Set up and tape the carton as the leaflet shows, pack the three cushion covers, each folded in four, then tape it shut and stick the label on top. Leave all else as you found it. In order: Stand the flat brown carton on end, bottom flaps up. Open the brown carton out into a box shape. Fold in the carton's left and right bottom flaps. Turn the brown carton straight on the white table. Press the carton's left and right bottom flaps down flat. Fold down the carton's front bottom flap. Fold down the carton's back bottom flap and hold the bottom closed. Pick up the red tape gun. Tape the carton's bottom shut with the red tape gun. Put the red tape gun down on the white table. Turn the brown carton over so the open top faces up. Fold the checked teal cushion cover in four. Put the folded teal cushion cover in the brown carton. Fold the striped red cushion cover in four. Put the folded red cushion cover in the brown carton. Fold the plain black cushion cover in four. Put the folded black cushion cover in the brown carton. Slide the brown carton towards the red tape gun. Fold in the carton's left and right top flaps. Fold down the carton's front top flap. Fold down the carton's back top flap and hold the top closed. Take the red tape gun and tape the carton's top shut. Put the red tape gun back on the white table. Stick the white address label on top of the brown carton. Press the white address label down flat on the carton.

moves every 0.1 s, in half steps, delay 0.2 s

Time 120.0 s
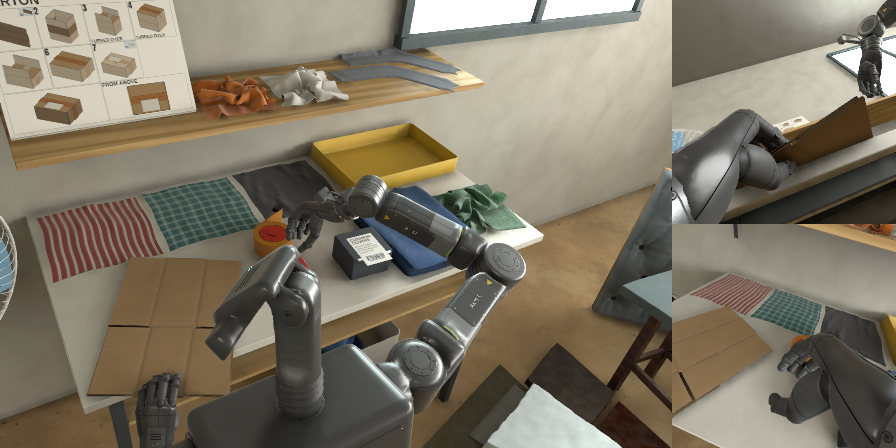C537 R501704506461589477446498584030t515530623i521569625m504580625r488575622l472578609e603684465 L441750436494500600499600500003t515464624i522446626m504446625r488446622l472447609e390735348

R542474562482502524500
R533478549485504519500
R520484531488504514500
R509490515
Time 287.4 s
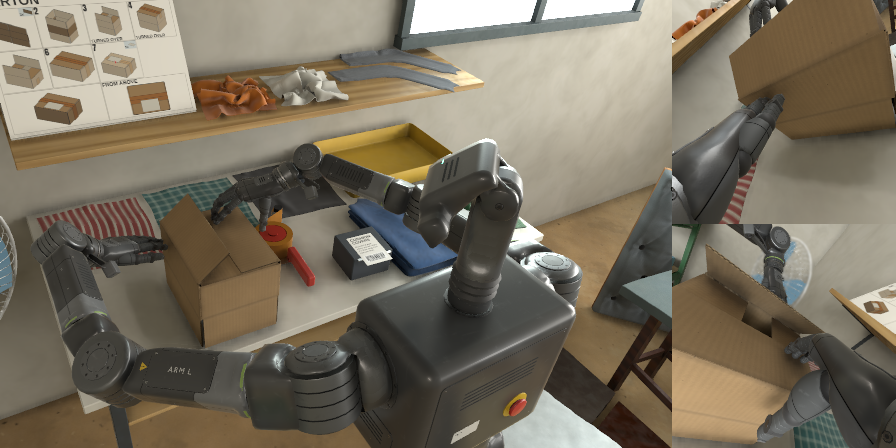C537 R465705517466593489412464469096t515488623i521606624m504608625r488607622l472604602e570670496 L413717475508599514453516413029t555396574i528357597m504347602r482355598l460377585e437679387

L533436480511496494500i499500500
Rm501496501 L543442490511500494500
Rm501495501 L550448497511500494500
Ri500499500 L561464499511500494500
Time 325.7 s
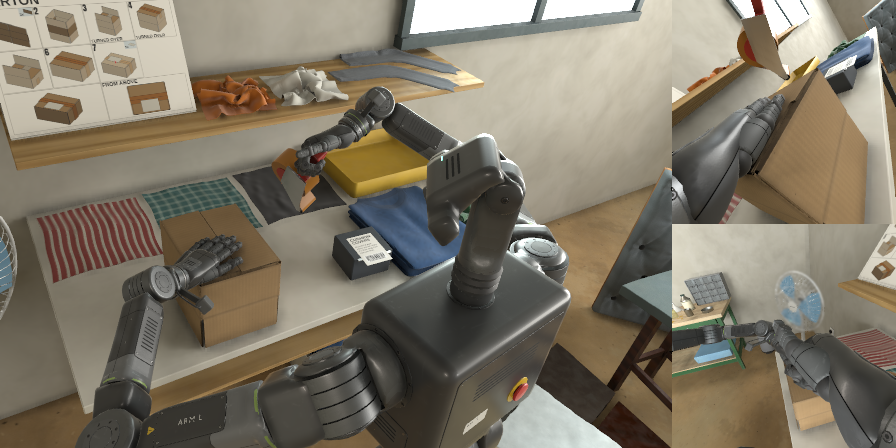C537 R507654491492565424401486499000t566594580i522544575m505543573r488545575l470559585e603662516 L457717476519589541463545419030t555396574i527356596m504346601r482354597l460377585e444692361

R485462527485514517500 Lt502501500r500502502
R485466527484514515500l500499499 Lt501501501
R485466527484514515500r500500496 Lt501501501
R485466529485514517500 Lm500502502r500502502
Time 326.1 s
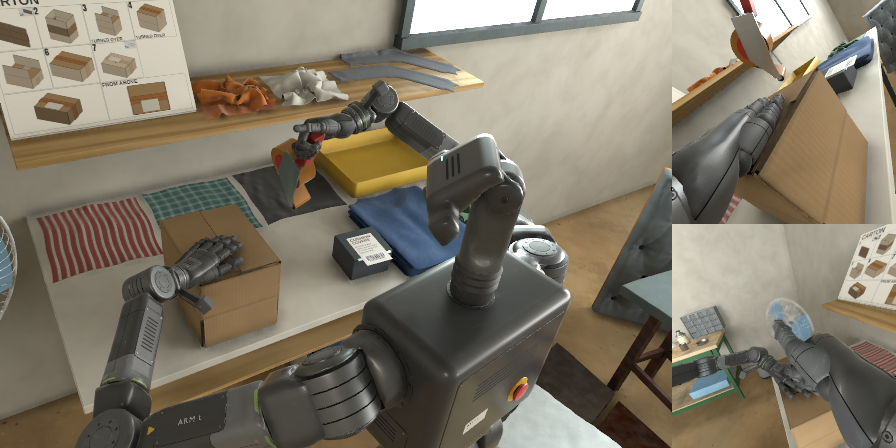C537 R503647497478554418403477510000t566594580i522544575m505543572r488544575l470558585e603664516 L457717476519589541463545419030t556396574i527356596m504346601r482355597l460377585e444692361

R487468527487514517500r500500496l500499499
R490474522490512512500e502502500
R493482516494508509500m500501495r500500496 Lt500501501i500501501m500502503
R497488509497506507500l501499499
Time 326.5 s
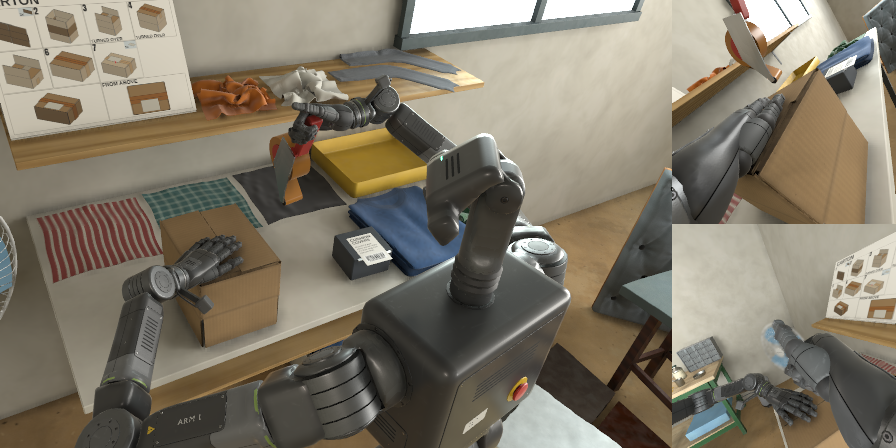C537 R499640503465539415408469524000t566594580i522544575m505542572r488544574l469558585e603667516 L457717476519589541463545419030t555396574i527356597m504347602r482355597l460377585e444692362

Rr500500496 Lt499500501r500502502
Rm500501495 Lt503501501m500502502
R502496498504500499500l500498499 Lt502501501m500501501r500502503
Rr500500496 Lt500501501m500502501
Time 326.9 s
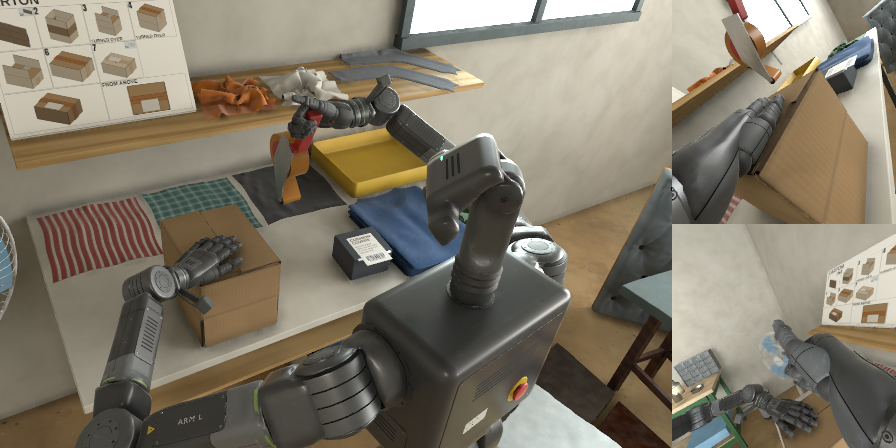C537 R498638504461535415410468528000t567594580i522544575m505542572r488543574l470557584e603668516 L458717476519589541463545419030t556396574i527357597m504347602r482356597l460377585e444692362

R502496498506500499500 Lm500502502r500502502
Li500501501r500502502
Rm500501495r500500496 Lt500500501m500502502
hold
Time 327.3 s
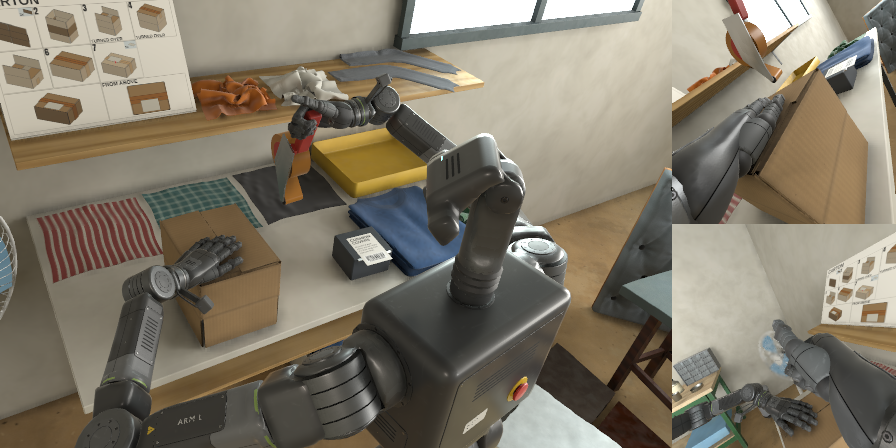C537 R498638504461536415409468528000t567594580i522544574m505542572r489543573l470556584e603667516 L457717476519589541463545419030t555396575i527357597m504347602r482356598l460377585e444692361

Li500501502r500501502
Rl500499499 Lt500501500m500502503
R503496495 Lt501501500i500500501m500503503r500501501
Lt501501500m500502502r500504505
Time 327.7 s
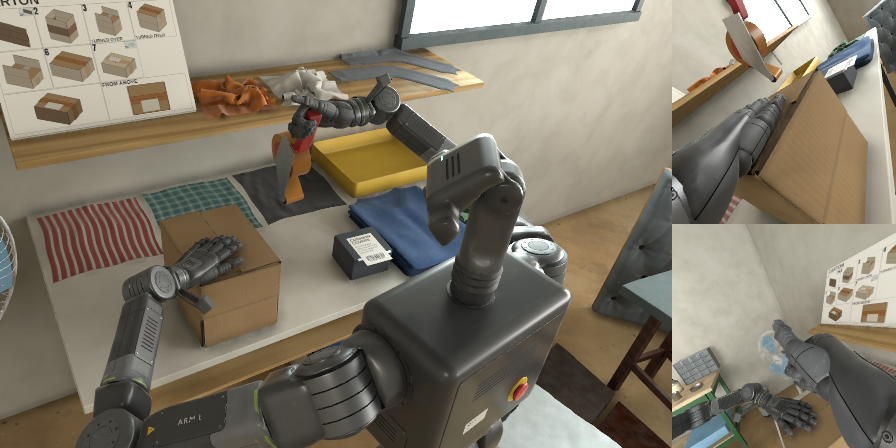C537 R498638504461536415409468528000t567594580i522544574m505542572r489542573l470556584e603667516 L458717476519589541463545419030t556396575i527357597m504347602r482355598l460377585e444692361

Lt502501500r500501501
Lt503501500i500499498m500502503r500501500
Li500499499
Lm500501502
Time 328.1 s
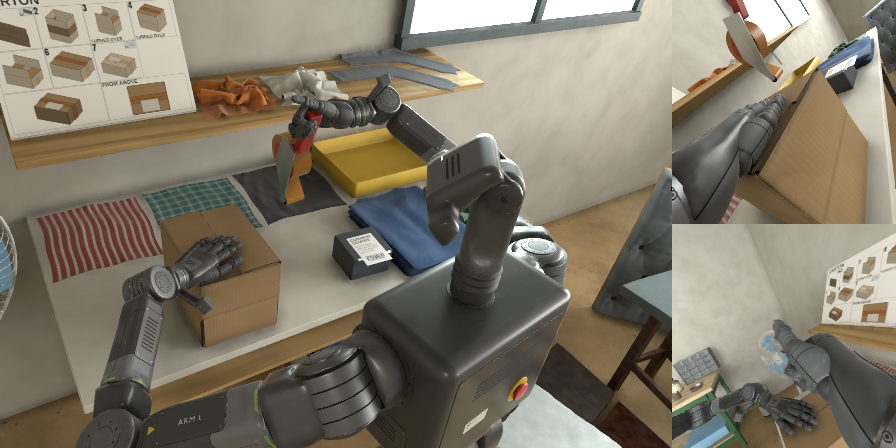C537 R498638504461536415409468528000t567594580i522544574m505542572r489542573l470556584e603667516 L457717476519589541463545419030t556397574i527356597m504347602r483355598l460377585e444692361

R504496497 L502502500i500500499 B501498503
R508496497504502499500 L504502501498502502500t501501500i500498498m500501501 B501496506
R512498498504504499500l500499499 L507504503498504502500i500500499m500503503r500502502 B502495509
R514498499504504501500 L509502503498506500500t497500501i500501501m500502502 B503493511
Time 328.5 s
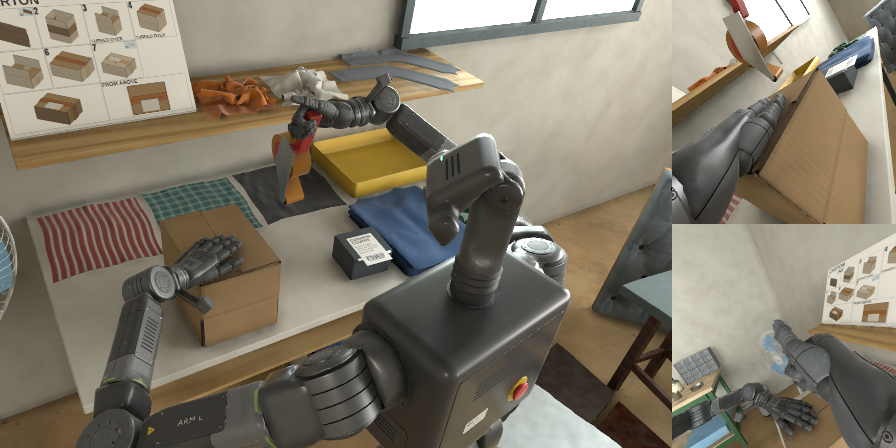C537 R498638504462536415409469528000t567594580i522544574m505542572r489542573l470556584e603667517 L457717476519589541463545419031t557397574i527356596m505346602r483355597l460377585e445692362

R516496497504506501500r500500496 L509502503498508500500t503501501m499501501 B504491513
R518496497504506501500 L509504504498508502500t503501501m500502501r500501502 B504490516
R520496496504508501500 L509502506498508502500t500500501 B504489518
R521496492504508501500 L511502506496508501500t494499501 B505488519
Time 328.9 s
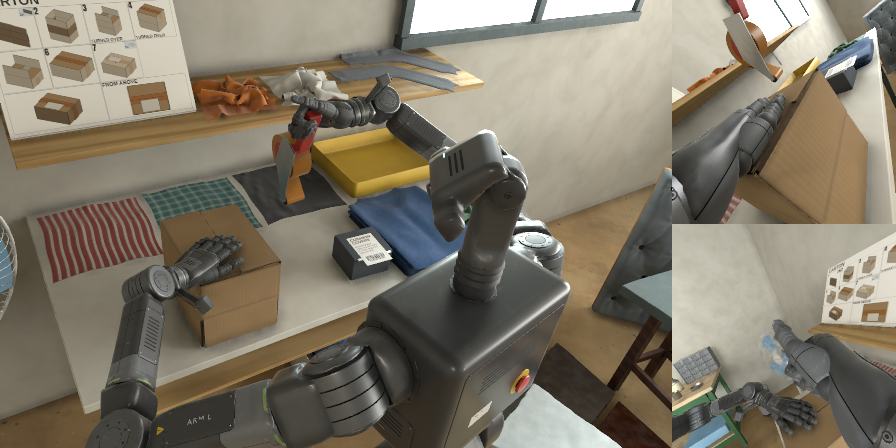C537 R498638504461536415409469528000t567594580i522544574m505541572r489542573l470556584e605667520 L457717476519589541462545419031t558397574i527356597m504347602r482356597l460377585e448693362

R523496492502508500500 L512502508498508500500t493499501m500503503 B505487520
R521498494502508500500 L512504508498510500500 B505486522
R521498494504510501500 L512504508498510502500t499500501 B506485523
R523496494504510501500 L512502508496510503500m500502503 B506485523
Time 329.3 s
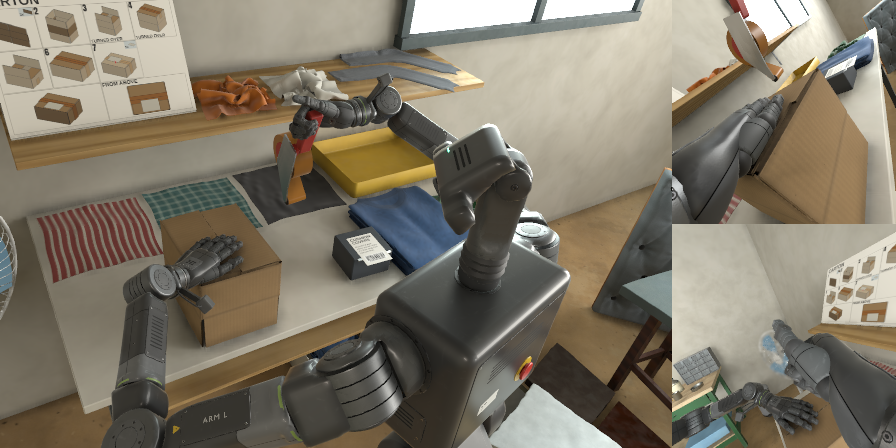C537 R498638504462536415409469528000t567594580i522544574m505541572r489542573l470556584e607667529 L458717476519589541463545419029t553396574i527356597m504347602r482355598l460377585e454694364

R524496496504510501500 L512504508496510501500r500501501 B506486522
R523496494504510501500 L511504506498510500500t498500501 B506486522
R521496492504508499500 L510502508498510500500m500501502 B505487521
R519496492504508499500 L510502508496508503500 B505488520
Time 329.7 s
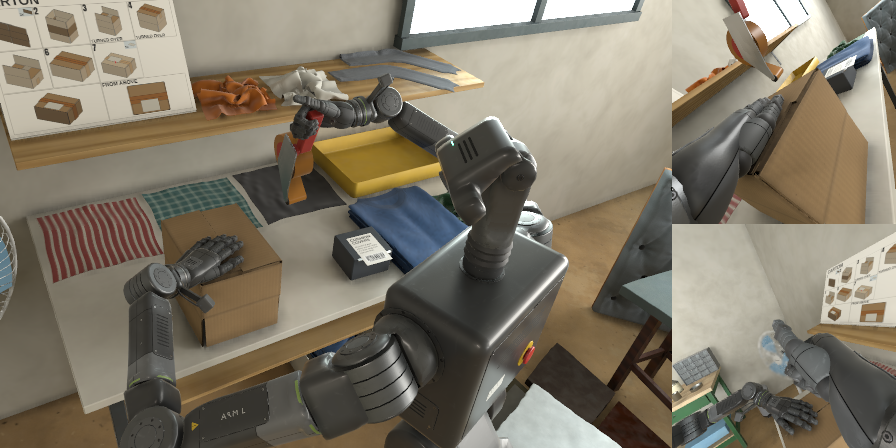C537 R499638505461536415410468529000t567594580i522544574m505541572r489542573l470556584e608667536 L458717477519589540462545419029t554396574i527356597m504347602r482355598l460377585e458694366

R519496492504508501500 L509502506496508503500 B505489519
R517496493504506501500 L509504504498508500500m500501501 B504489517
R513498496504506501500l500499499 L507504505498506500500 B503490515
R513496496 L507502503498504500500 B503492512
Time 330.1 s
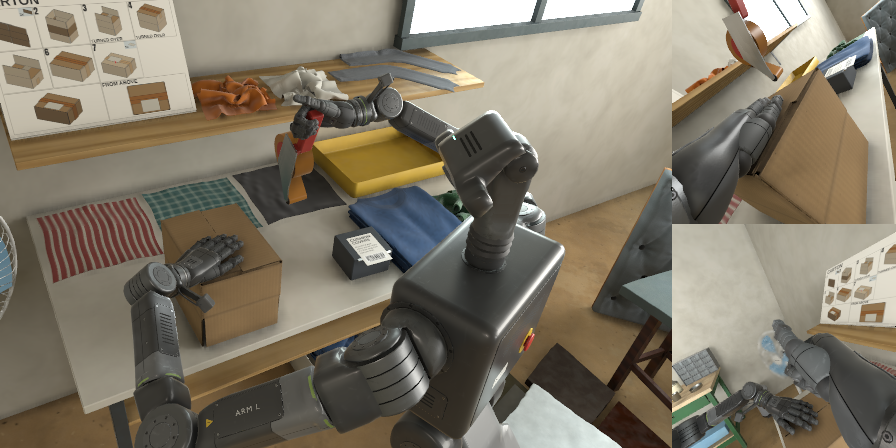C537 R499638505461536415409469529000t567594580i522544574m505541572r489542573l470556584e609665545 L458717477519589541462545419029t552396574i527356597m504346602r482355597l460377585e464695368

R511496496504504499500 L506502501496504501500 B503494509
R505496495 L504502501 B502496507
L502502500498502502500
hold
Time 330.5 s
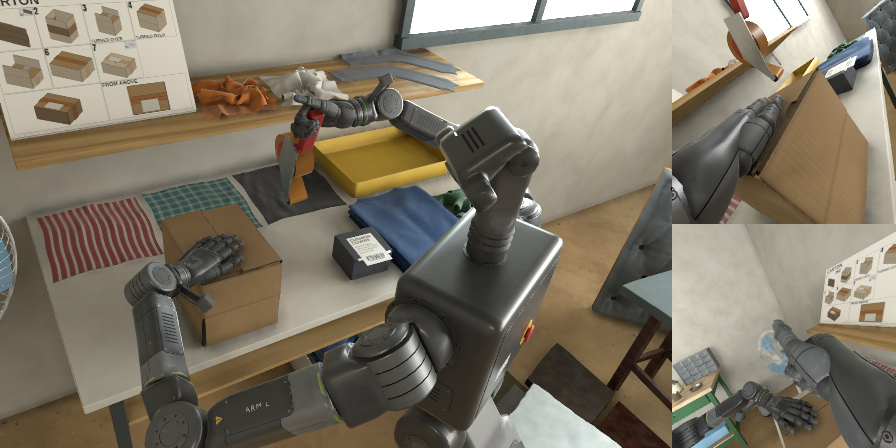C537 R499638505461536415409469529000t567594580i522544574m505541572r489542573l470556583e609664549 L458717477519589540462545419030t552396575i527356597m505346602r482355597l460377585e466695369

hold
Lr500502501
Lt499500500
hold
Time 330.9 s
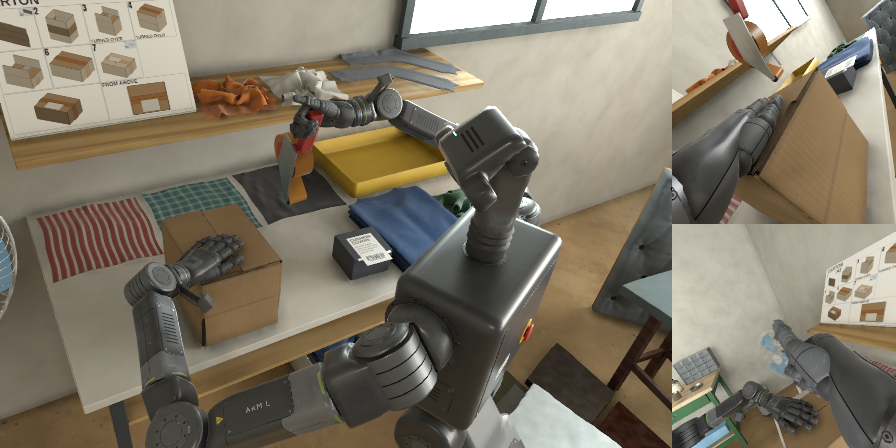C537 R499638505461536415409469528000t567594580i522544574m505541572r489542573l470556583e609664549 L458717477519589541462545419029t552395575i527356597m504346602r482355597l460377585e466695369

Lm500502502r500501501
Lt500500501r500500501
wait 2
R496498509502500500500 L502498498500500500500t499500500i500501501r500502502
R485500521498500500500
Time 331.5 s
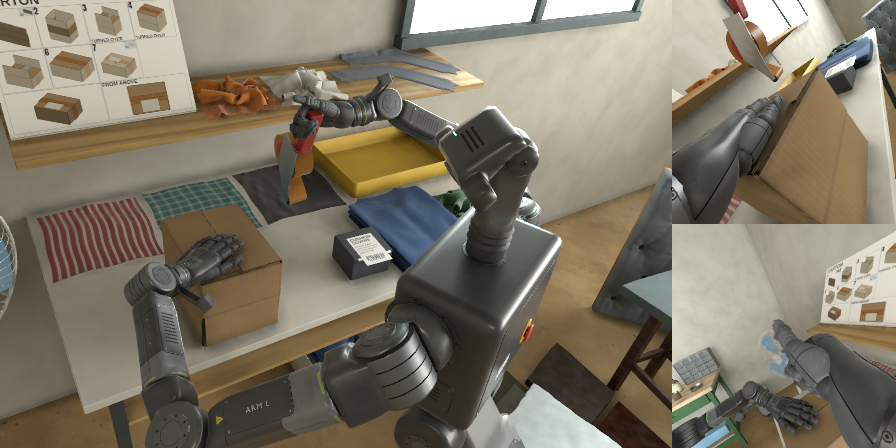C537 R499638505461536415409469528000t567594580i522544574m505541572r489542573l470556583e609664549 L458717477519589541462545419029t552395574i527356596m504346602r482355597l460377585e466695369

R474502535494500499500 Lr500502502
R467504543492500499500 Lr500502503
R463506543492502499500 Lt500500501
R461508542491502497500
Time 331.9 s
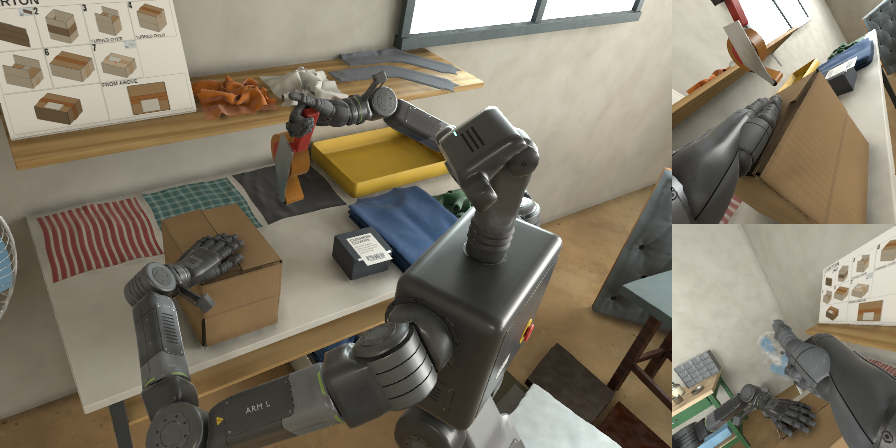C537 R494639511462532413409472530000t567594580i522544574m505541572r489542573l470556583e604667549 L458716477520589541462546419028t551395574i527357597m504347602r482355597l460377585e466695369

R457508540491502497500
R454508539491502497500 Lt498500501r500502502
R453510535491502497500e454506494 Lt499501501r501501501
R453512531493500497500e454504492
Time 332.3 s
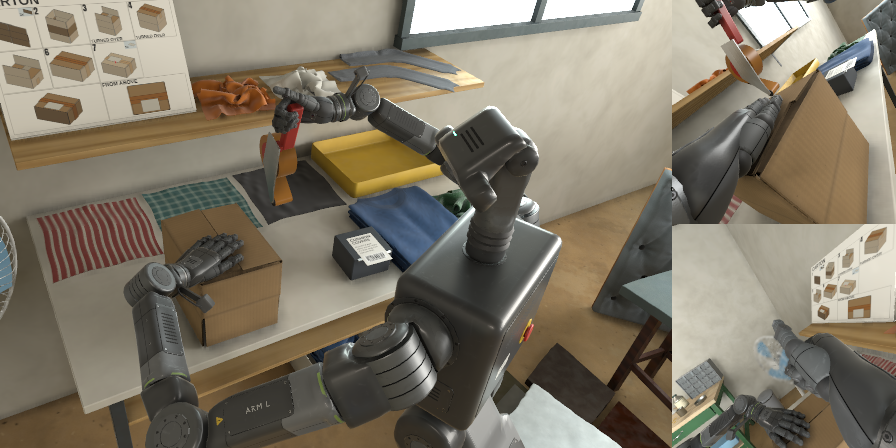C537 R485641520461524411409476533000t567594580i522544574m505541571r489542573l470556583e595671548 L458716477520589541462546420028t552395574i527357597m504347602r482355598l460377585e466695369

R450512525495500497500e447502489 Lt498500501r501502502
R447514520495500495500e445502486
R444514514495500495500e444498484
R443512508497502496500e444494484
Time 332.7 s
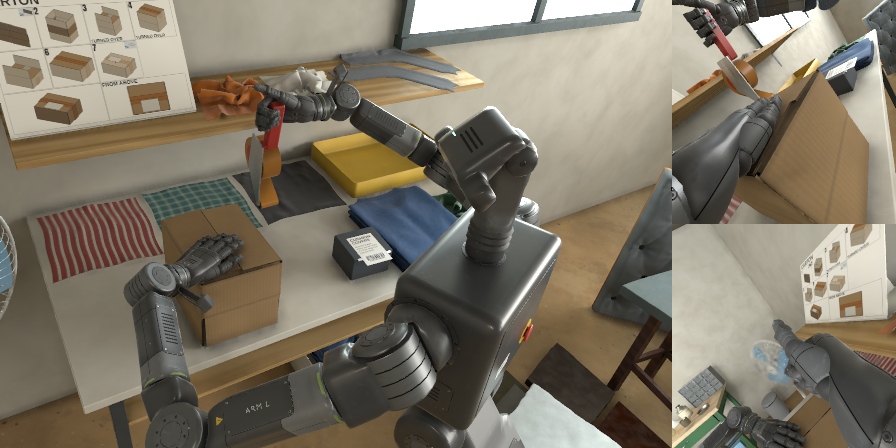C537 R476644526462519410408480535000t567594580i522544574m505541571r489542573l470556583e587672547 L458716477520589541462546419028t550395574i527357597m504347602r482355597l460377585e466695369

R443508500497502496500e444492482 Li500499500
R443506490499500496500e443490478
R444504482500500498500e447488477
R443500476500502498500
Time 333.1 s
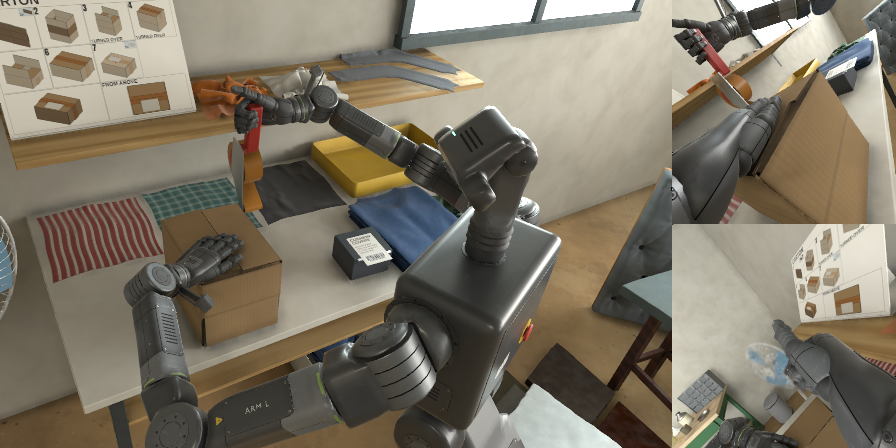C537 R463647529462515409408485536000t567594580i522544574m505541571r489542573l470556583e575671543 L458716477520589541462546419028t550395574i527356597m504347602r482355597l460377585e466695369

R444500473 Lm501501501
R446498471 Lr500502502
R448498471502500500500
R448498469
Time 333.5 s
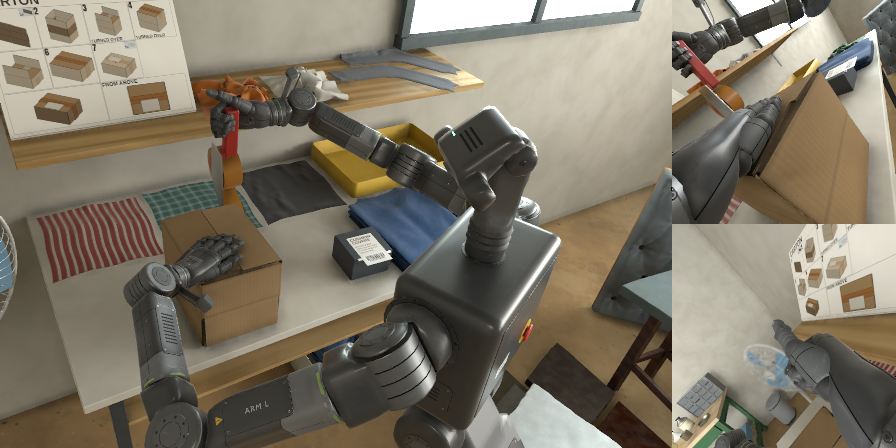C537 R449648524463514408407488536000t567594580i522544574m505541571r489542573l470556583e560669536 L458716477520589541462546419028t550395574i527356597m504347602r482355597l460377585e466695369

R448496469502502500500 Lm500501501
R450496468
R461498475502500500500
R474496480502500500500
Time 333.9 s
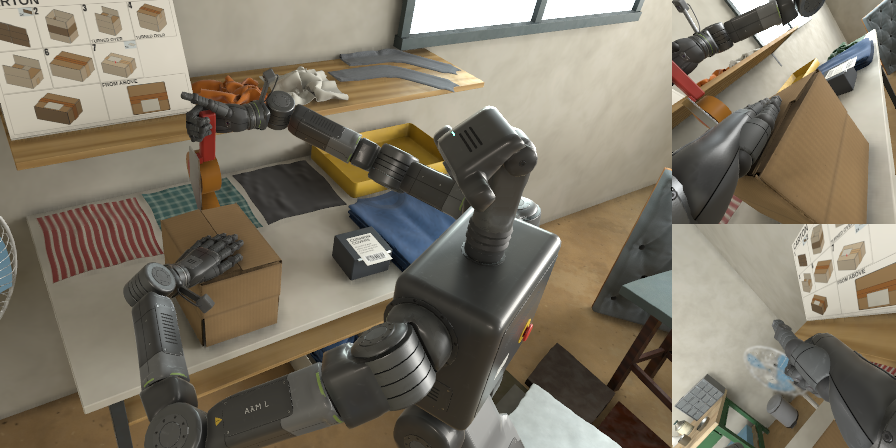C537 R437649518463513408407489536000t567594580i522544574m505541571r489542573l470556583e549666528 L458716477520589541462546419028t550395574i527356597m504347602r482355597l460377585e466695369

R488496490 Lr501502503
hold
hold
hold
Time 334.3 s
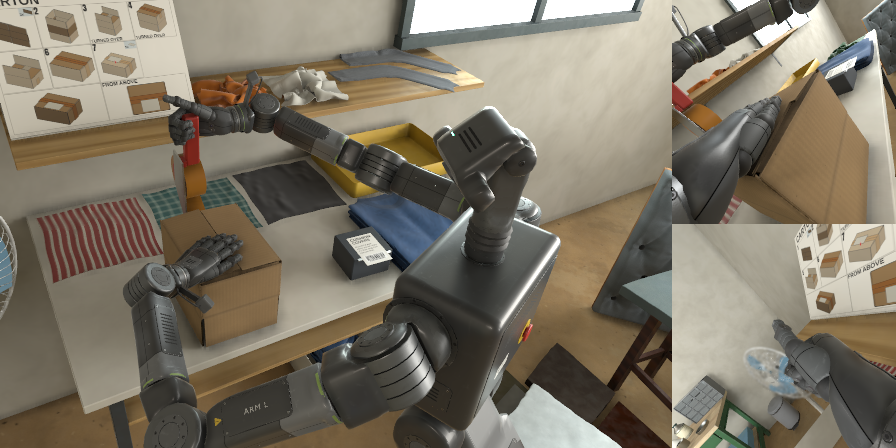C537 R432649514463513408407489536000t567594580i522544574m505541571r489542573l470556583e544664524 L458716477520589541462546419028t550394574i527356597m504347602r482355597l460377585e466695369

Lr501501502
R504496499502500500500
R506496497 L502502500r501501501
R510496490 L502506500r500502502
R514498487502500502500 L502508500m500501502
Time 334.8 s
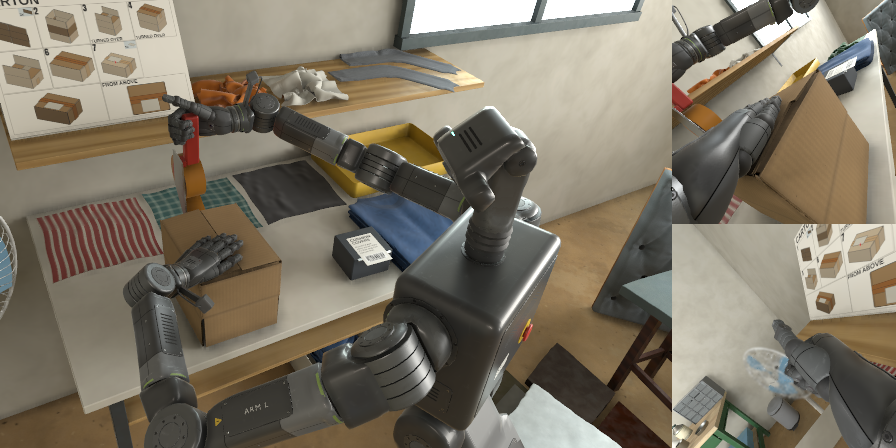C537 R432649514463513408407489536000t567594580i522544574m505541571r489542573l470556583e544664524 L458716477520589541462546419028t550394574i527356597m504347602r482354597l460377585e466695369

R514498485 Li500502502r500502502
R512498486
R514496485500498502500e514502512 Li500502501m501500500r501502502
R514496485e514504510 Li500500499
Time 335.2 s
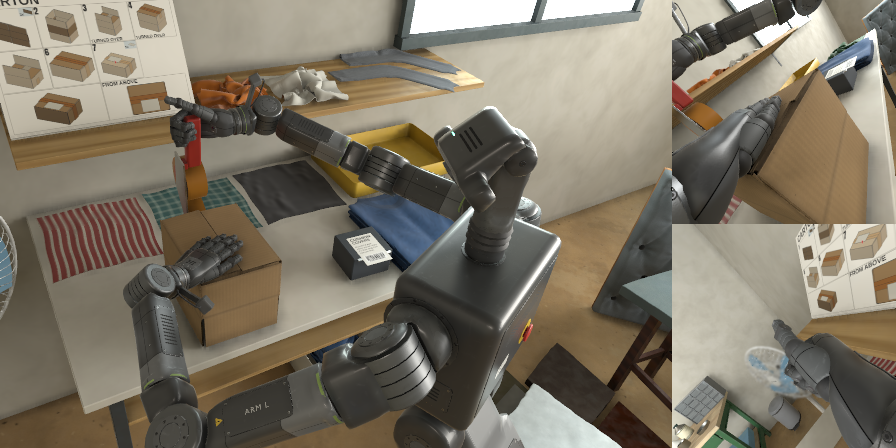C537 R434649512462513408407489536000t567594580i522544574m505541571r489542573l470556583e548667527 L458717477520589541462546420028t550394574i527356597m504346602r482355597l460377585e467696369

R514496487e512508508
R512496486e507506505 Li500501501r500502502
Ri500500496e502502502 Lm499500500
Rl501499499
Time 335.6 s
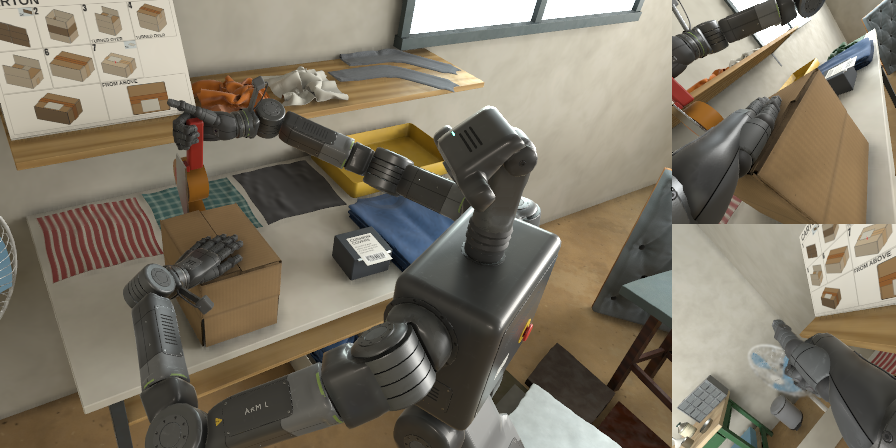C537 R436649509463512408407488536000t567594580i522544574m505541571r489542572l470556583e550669529 L458717477520589541462546420029t550394574i527356596m505346601r483355597l460377585e467696369

Li500501502
Lm500502502r500503503
R502494500495500497500 L502504500m500501501
R499494504493500495500 L502506500i500501501
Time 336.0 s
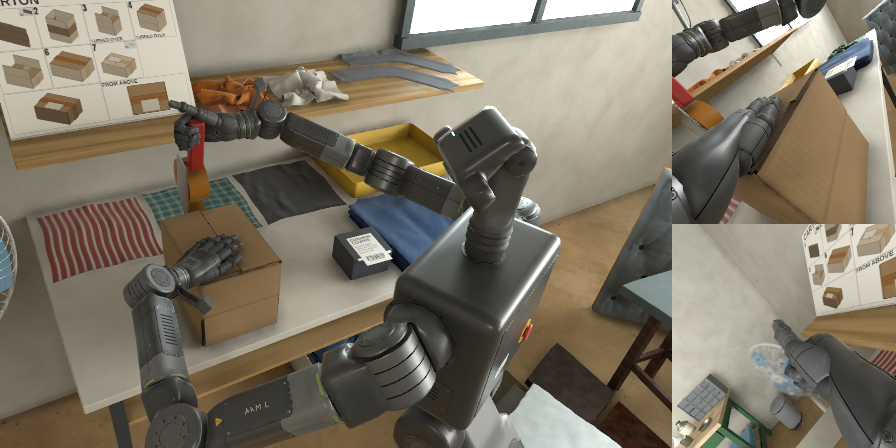C537 R436649508463513408407487535000t567594580i522543574m505541571r489542572l470555583e551669529 L458717477520589541462546420029t550394574i527356596m504346601r482355597l460377585e467696369

R497494507491500494500 L502508500r501503504
R497494507490500492500
R499494504491500494500 Lt499500500m500501501r501502503
R500494500i501500496
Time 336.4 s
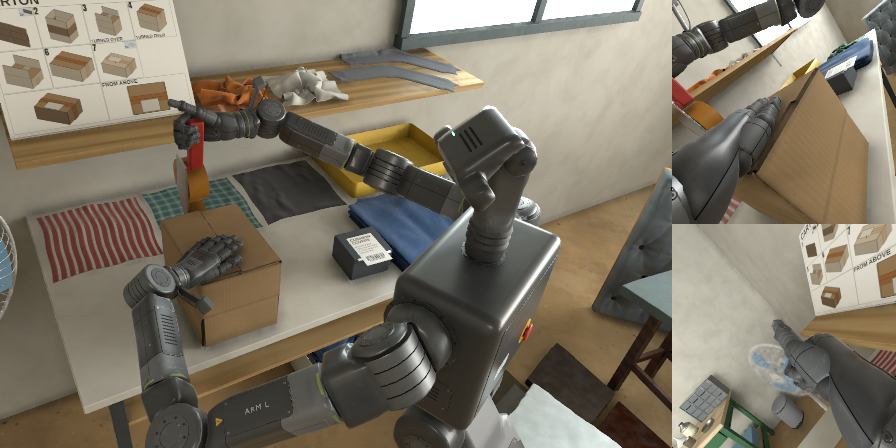C537 R436649510463511408407489536000t567594580i522543574m505541571r489542572l471555583e550668528 L458717477520589541462546420029t550395575i527356597m504346601r482356598l460377585e467696369

R503492495m501501495
R505484493 Lm500501501r500502502
R505480493i500500496 Lr500501501
R504478491497502496500m500501495
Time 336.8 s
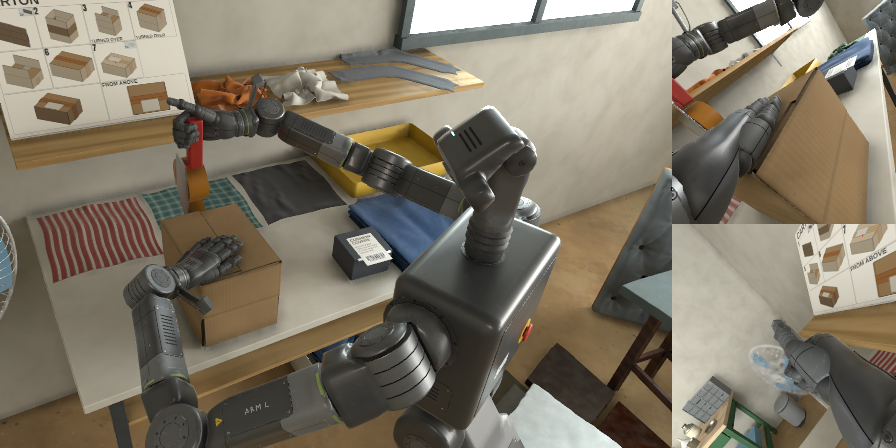C537 R435648511464509407407491536000t567594580i522543574m505541571r489542572l471555583e549667528 L458717477520589542462546420028t549394574i527356597m505346601r483355598l460377585e467696369

R504478491 Lr500502502
R506476491498500498500
R506478491i500500496 Lm500502502
R504478491
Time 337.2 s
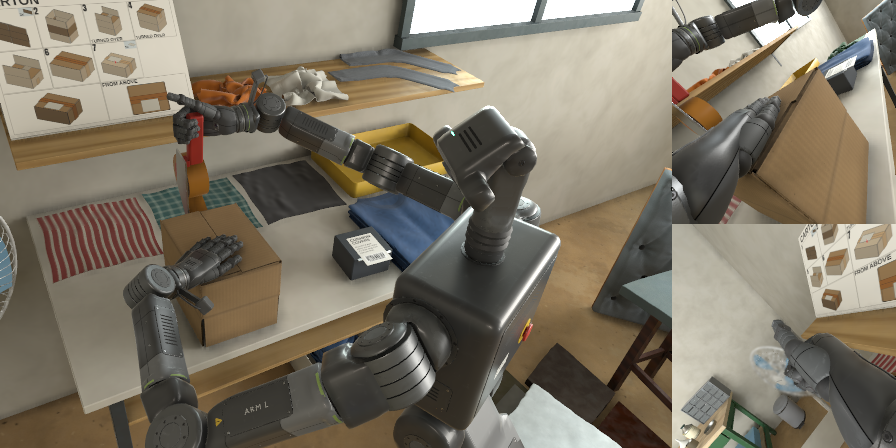C537 R436644510463510408407490536000t567594580i522543574m505541570r489542572l471555583e549666528 L458717477520589541462546420028t549394574i527356597m505346601r483355598l460377585e467696369

R505478493497500496500 Li499501502
R506478491498500498500e503486504
R506478491e505486505 Li499501501m499502502
R506478491498502498500
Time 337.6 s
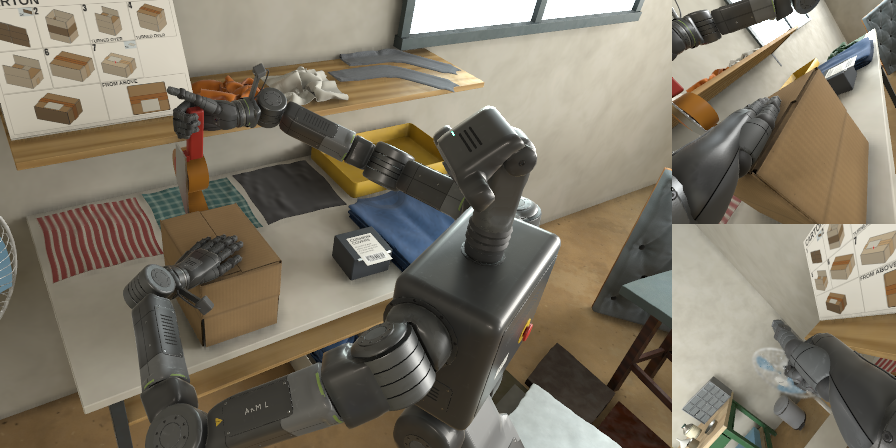C537 R436641509463511408407489535000t567594580i522543574m505541570r489542572l471555583e549664529 L458717477520589541462546420028t549394574i527356597m505347602r483355598l460377585e467696369

R505482493
R505488495497500496500 Li500501501m500502503r499501501
R503494495
hold
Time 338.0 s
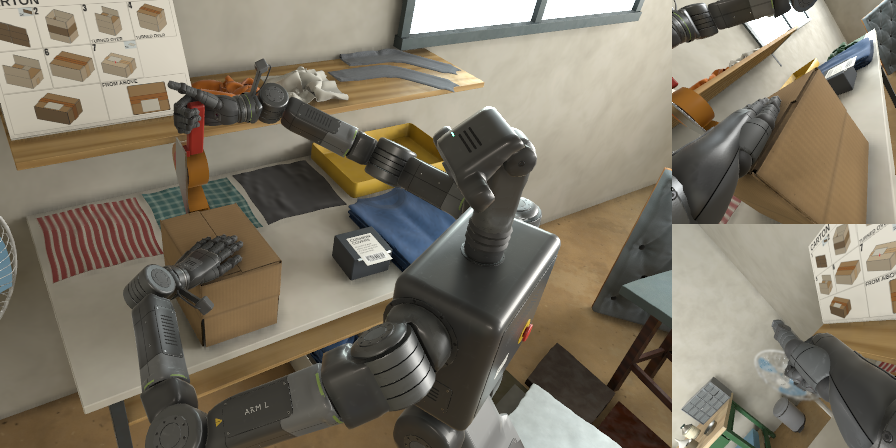C537 R437638508463512408407487536000t567594580i522543574m505541570r489542572l471555583e550662530 L458717477520589542462546420028t549394574i526356597m504347602r483355598l460377585e467696369

Li500502502
R503490495
R506482491498500498500 Lm499502502
R510476486500500498500
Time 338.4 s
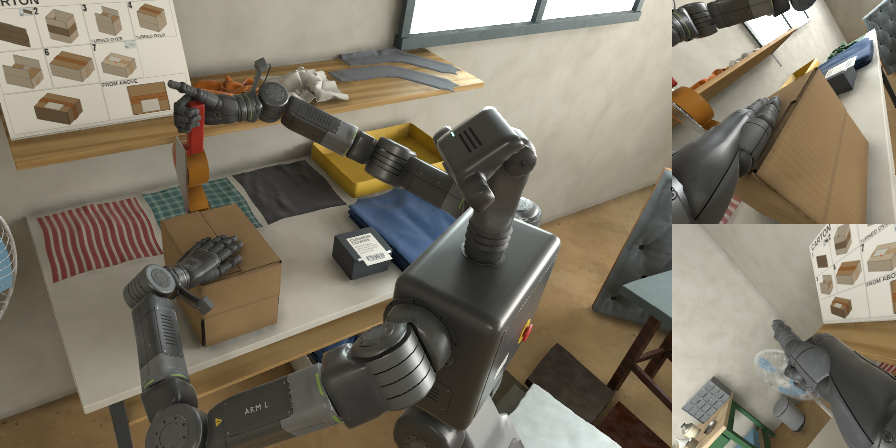C537 R437638508463512408407487535000t567594580i522543574m505541570r489542572l471555583e550662530 L458717477520589541462546420028t549394574i526356597m504346602r482355597l460377585e467696369

R511476484502500500500
R513482481502500500500
R513488479502500500500 Lm500502502r500501502
R515492479502500500500
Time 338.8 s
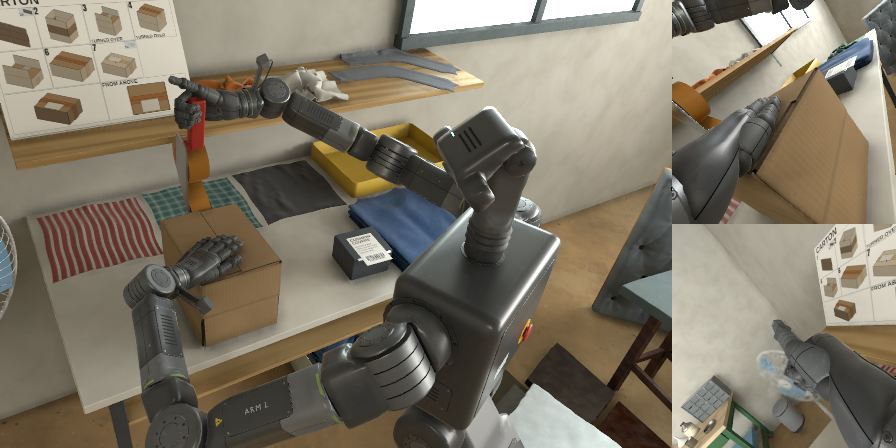C537 R438634505463514408407485534000t567594580i522543574m505541570r489542572l471555583e551660531 L458717477520589542462546420028t549394574i526357597m504347602r482355597l460377585e467696369

R515494479502500502500 Lt500499500i501501502r500501501
R515496479502500502500
R515498479502500500500
R515500479502500500500l500499499 Lt498500500r501501501
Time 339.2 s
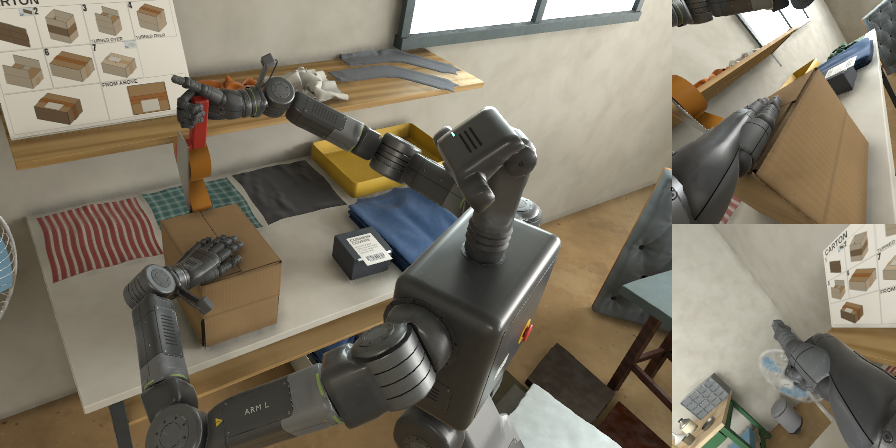C537 R440633502463516408408482534000t567594580i522543574m505541570r489542572l471555583e553661532 L458717477520589541462546420028t550394574i526356597m504347602r482355598l460377585e467696369

R515500481504500501500 Lt499500500r501502502
R515502483505500503500 Lt501501500i500502501
R515502483505500503500 Lt505502500m500502503
R515502481505500503500l500499499e512498508 Lt506502500i500501500
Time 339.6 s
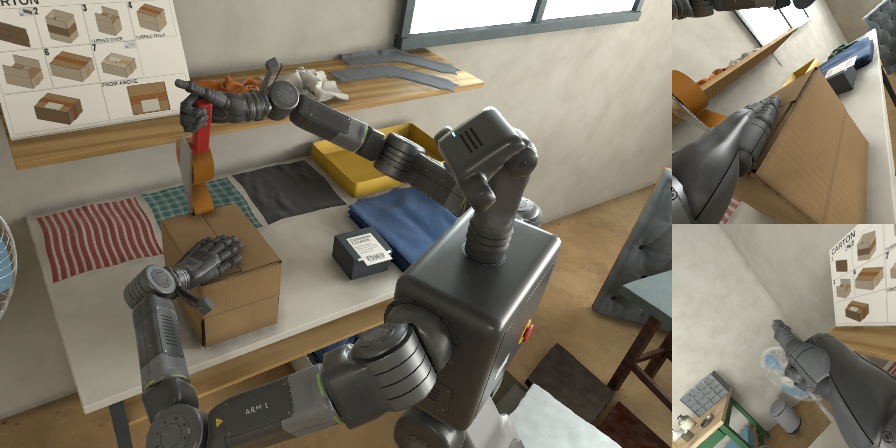C537 R443633497463519409408479533000t567594580i522543574m505540570r489541572l471555583e556661535 L458717477520589541462546420028t549394574i527356597m504346602r482355597l460377585e467696369

R515502479505498503500e511498506 Lt505502500i500502501
R515502479504498501500 Li500503502m500502502
R515504481504500501500 Lt501501500m500501501
R515504481505500503500 Lt501501500
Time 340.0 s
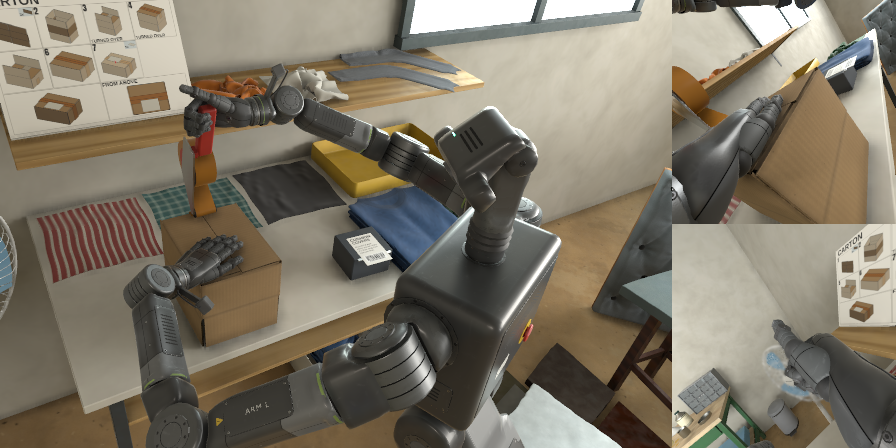C537 R446634493463521409408476532000t567594580i522543574m505540570r489541572l470555583e558661536 L458717477520589541462546420029t554396574i527357596m504346602r483355597l460377585e467696369

R515504481505500503500 Li500501502m500502502
R513504479504500501500
R515504479504500501500 Lt498499501
R515504481502500502500 Lt502500501i499502503
